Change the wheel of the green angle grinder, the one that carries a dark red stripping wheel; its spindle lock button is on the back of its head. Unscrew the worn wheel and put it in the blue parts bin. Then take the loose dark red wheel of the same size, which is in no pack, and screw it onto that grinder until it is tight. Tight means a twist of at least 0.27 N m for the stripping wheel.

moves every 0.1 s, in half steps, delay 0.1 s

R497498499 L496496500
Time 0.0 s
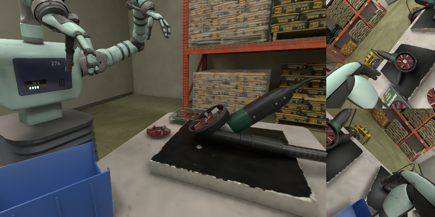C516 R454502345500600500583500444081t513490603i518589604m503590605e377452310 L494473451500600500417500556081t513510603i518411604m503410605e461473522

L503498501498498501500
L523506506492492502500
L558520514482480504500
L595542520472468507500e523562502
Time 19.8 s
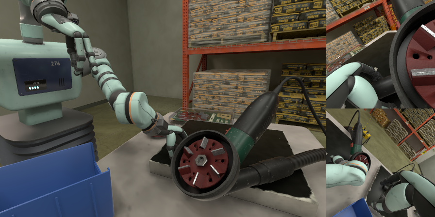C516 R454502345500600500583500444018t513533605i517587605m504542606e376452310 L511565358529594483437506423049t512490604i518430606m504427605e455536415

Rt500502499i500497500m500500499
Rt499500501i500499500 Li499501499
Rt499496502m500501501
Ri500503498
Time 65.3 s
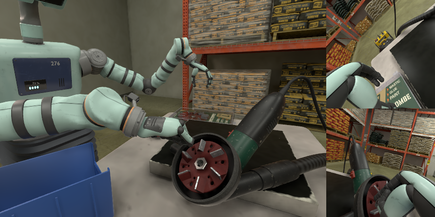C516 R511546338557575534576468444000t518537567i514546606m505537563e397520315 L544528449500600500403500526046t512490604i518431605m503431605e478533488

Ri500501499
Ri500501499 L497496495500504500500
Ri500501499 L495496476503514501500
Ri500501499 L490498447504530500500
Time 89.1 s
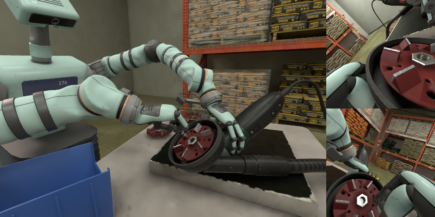C516 R508540342551580532584461463000t518537567i514540605m505537563e399524304 L538555352502599488447511584055t495492602i521427606m506423605e491488438

L490492485t524455487
L489492483
L488492481
L487494482
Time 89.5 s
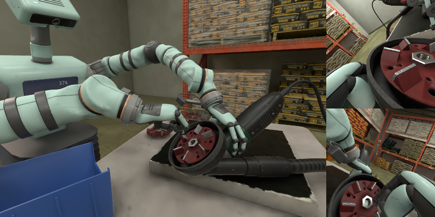C516 R509540342551580532584461463000t518537567i514540605m505537563e400524304 L538555350502599487446511583055t497493602i520427606m505424606e490489436

L488494486t523453486
hold
L488494495
hold
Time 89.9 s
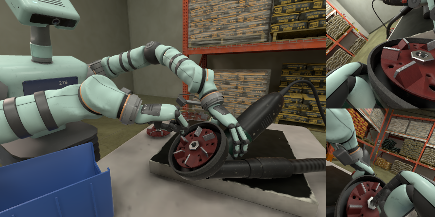C516 R509541342551580532584461463000t518537567i514540605m505537563e399524304 L538555348502599487446511583056t499494603i520427606m504424606e489490434

hold
L488494499
hold
R494494501
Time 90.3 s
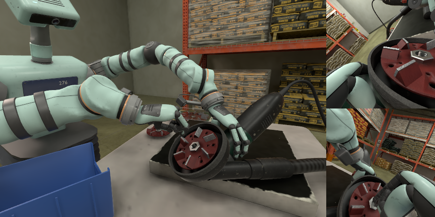C516 R509541342551580532584461463000t518537567i514540605m505537563e399524304 L538555347502599488445511583056t500494603i520427606m504424606e489490434

hold
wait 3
L487496497
L486496494
L484498490
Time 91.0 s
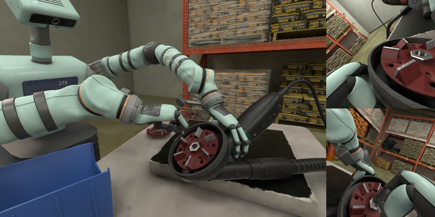C516 R508541342551580532584461463000t518537567i514540605m505537563e399524304 L538555347502599488445511583056t500494603i520427606m504424606e489490433

L483500488t519453486i497530494m500518497
L484500490
R496496500 L484502490
hold
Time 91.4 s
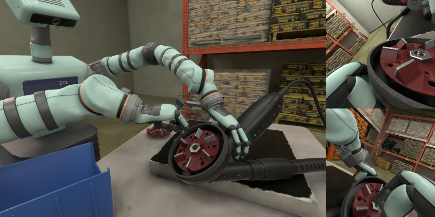C516 R508540342551580532584461463000t518537567i514540605m505537563e399524304 L538555346502599488445511583056t500494603i518426606m504424606e489491432

hold
hold
R494494501 L487500500
Lt517453486
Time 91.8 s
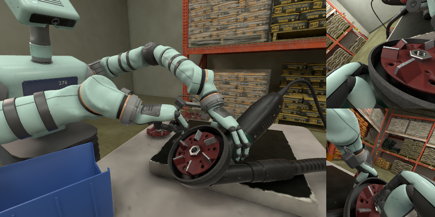C516 R508541342551580532584461463000t518537567i514540605m505537563e399524304 L537555344502599488445511583057t500494603i518426605m504424606e489491431

hold
R496494502
hold
hold
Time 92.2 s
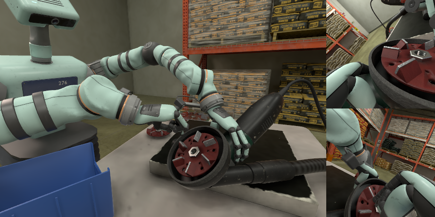C516 R508541342551580532584461463000t518537567i514540605m505537563e399524304 L537556344502599488445511583057t500493603i518426605m504423606e488491431

L490500503t516454486
L489502501
hold
hold
R496496502 L490502503t515454486
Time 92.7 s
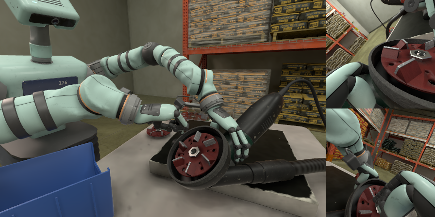C516 R508540342551580532584461463000t518537567i514540605m505537563e399524304 L537556344502599488445511583056t500493603i518426605m504423606e488491430

hold
hold
L489502501
L488504499
hold
hold
Lt515454487
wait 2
L487506497
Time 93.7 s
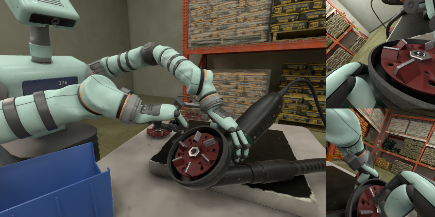C516 R508540342551580532584461463000t518537567i514540605m505537563e400524304 L536556344502599488444511582056t499493603i518426605m504423606e488491430

hold
L487506497
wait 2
L488506493t515454487
L487506491
L487506491
L487504491
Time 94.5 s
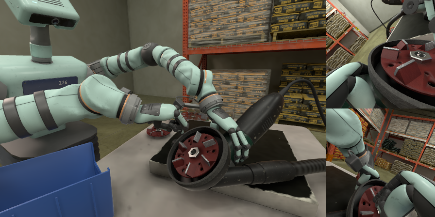C516 R508540342551580532584461463000t518537567i514540605m505537563e400524304 L536556343502599488444511582056t498493602i517426605m503424606e488492429

L488504493
hold
hold
hold
